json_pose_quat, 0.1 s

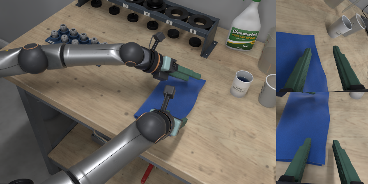R 717 7 54, 53 53 -66, 73 -68 4, 44. L 812 141 68, 86 -5 -50, 36 -63 68, 44. Camera 458 -460 720, 19 65 -74, 97 -24 5
{"right": {"position": [0.717, 0.007, 0.054], "rotation": [0.150, -0.832, -0.370, -0.385], "gripper": 0.044}, "left": {"position": [0.812, 0.141, 0.068], "rotation": [0.233, 0.789, 0.361, 0.440], "gripper": 0.044}}

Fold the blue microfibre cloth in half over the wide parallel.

{"right": {"position": [0.719, -0.004, 0.082], "rotation": [0.169, -0.822, -0.360, -0.408], "gripper": 0.054}, "left": {"position": [0.803, 0.141, 0.094], "rotation": [0.233, 0.793, 0.350, 0.441], "gripper": 0.054}}
